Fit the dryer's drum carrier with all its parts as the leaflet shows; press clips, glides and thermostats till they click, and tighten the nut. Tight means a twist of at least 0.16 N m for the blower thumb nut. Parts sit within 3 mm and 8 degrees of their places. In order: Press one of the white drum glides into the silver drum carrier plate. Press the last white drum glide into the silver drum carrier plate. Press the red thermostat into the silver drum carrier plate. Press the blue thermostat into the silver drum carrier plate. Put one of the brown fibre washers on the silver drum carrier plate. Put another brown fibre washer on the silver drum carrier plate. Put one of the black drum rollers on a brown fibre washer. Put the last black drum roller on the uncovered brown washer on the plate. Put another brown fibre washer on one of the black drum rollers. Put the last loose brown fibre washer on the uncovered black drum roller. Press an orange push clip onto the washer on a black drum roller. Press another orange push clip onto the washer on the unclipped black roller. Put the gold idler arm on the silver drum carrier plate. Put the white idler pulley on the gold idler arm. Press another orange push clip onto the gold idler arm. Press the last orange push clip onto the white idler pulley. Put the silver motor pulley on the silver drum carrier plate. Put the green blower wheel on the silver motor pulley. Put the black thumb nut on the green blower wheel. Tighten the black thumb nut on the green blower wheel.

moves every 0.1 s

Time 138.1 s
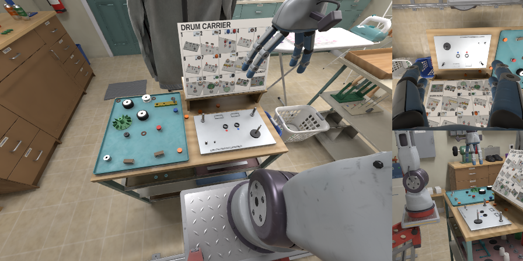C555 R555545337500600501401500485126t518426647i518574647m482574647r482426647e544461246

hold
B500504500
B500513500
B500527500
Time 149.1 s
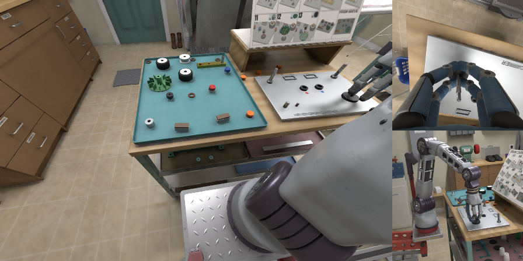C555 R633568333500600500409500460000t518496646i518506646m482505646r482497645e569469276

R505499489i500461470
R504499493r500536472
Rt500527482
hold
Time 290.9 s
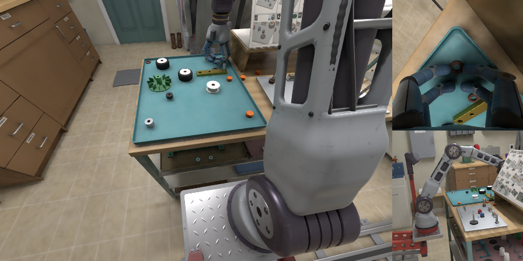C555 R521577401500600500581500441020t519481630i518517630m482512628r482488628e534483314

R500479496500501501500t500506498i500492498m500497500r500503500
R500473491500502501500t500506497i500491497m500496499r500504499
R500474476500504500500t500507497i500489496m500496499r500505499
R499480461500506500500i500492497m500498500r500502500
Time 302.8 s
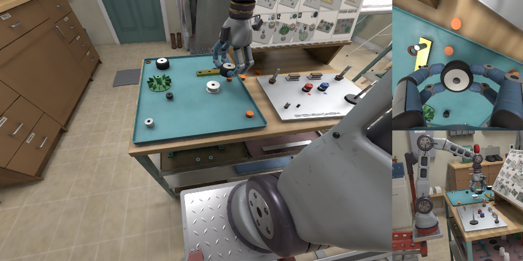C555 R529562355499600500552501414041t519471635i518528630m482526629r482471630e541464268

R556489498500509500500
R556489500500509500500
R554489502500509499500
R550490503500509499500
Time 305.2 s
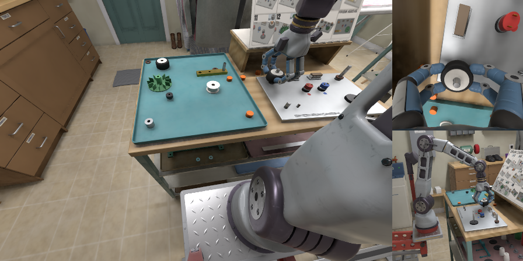C555 R572570358502600505533504406041t519471635i518528631m482527630r482471630e548465273

hold
Rt499512495i500482493
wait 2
Rt500507496i500490497m500490497r500512496
R500500500t501500500i500499500m500499500r500501500
Rt500499501i500501500m500500501r500499500
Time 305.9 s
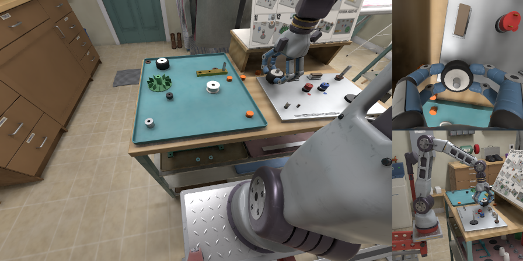C555 R571570358503600505533504406042t519471635i518528631m482527630r482471630e548465273

Rt500499502m500501500
Rt500499503i500501500m500501500r500499500
Rt500498503i500501500m500501500r500499500
Rt500494507i500506503m500505502r500495505
R500499500t500493506i500511509m500512509r500491510
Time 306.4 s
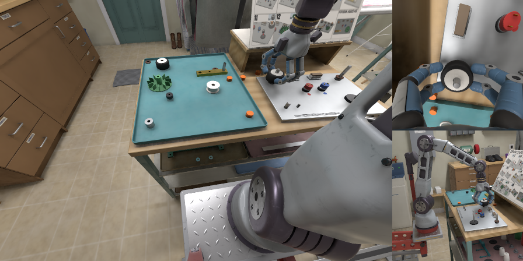C555 R572570358502600505533504406052t519465641i518533633m482531632r482466634e548465273

R500493500t499492503i500508507m500510508r500494507
R500485500t499498498i500503504m500505505
R496477500t499500496r500501500
R489474500499498500500t500502496
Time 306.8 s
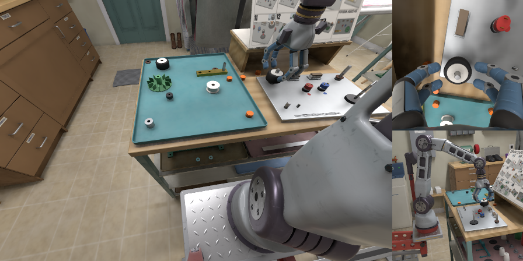C555 R570563358503600505533504406061t518462640i518538639m482538638r482461639e548465271

R472481499499496500500
R457491499499494500500
R447499498499492500500
R445503498498492500500
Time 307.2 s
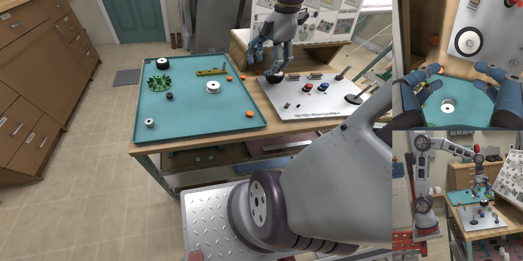C555 R553559357503600504542502409060t518462639i518538639m482538638r482462639e544464267

R444504498498492501500
R445504499499492501500
R445503501499492501500
R445503504499492501500
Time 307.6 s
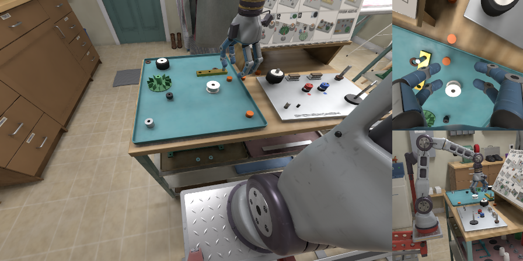C555 R531561357503600502552500414060t518462639i518538639m482538638r482462639e541464268

R445504509499492501500
R446504514499492501500
R448504519499492501500
R450504522499492501500
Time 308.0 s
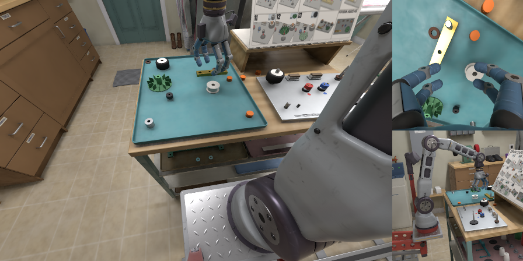C555 R509562363502600501561499421060t518462639i518538639m482538638r482462639e536466277

R451504525500492501500
R452504527500492501500
R452504528500492501500
R452504528500492501500
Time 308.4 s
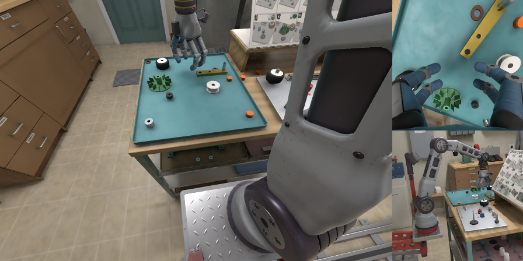C555 R489564374502600501570499428060t518462639i518538639m482538638r482462639e527471291

R452504528500491501500
R453504527500492501500
R454504526500492501500
R457503524500493501500
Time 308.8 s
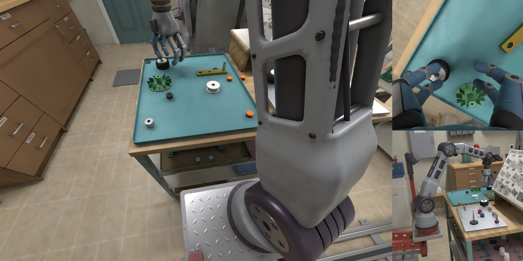C555 R470565385501600500578499437060t518462639i518538639m482538638r482462639e516480303

R466503520500494501500
R477502514500496501500
R488501507
hold
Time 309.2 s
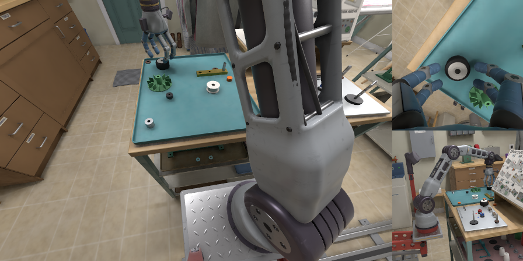C555 R462566390500600500581499441060t518462639i518538639m482538638r482462639e509486310

hold
R500500500
hold
R500505500
R500515499
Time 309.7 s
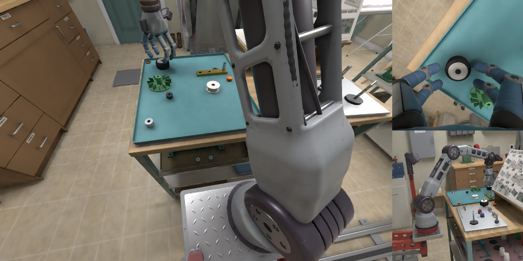C555 R462567390500600500581500441060t518462639i518538639m482538638r482462639e509486310

R500521499
R500520500
R500513500
R500507500
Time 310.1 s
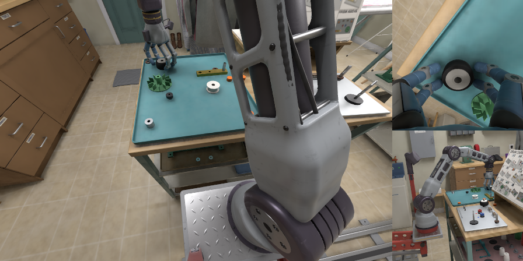C555 R462574389500600500581500441060t518462639i518538639m482538638r482462639e509488312

R500501500
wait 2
Rt500503496i500497495m500496495r500504495
R500500500t500506492i500493492m500493492r500507492
Rt500509493i500495493m500495493r500505493
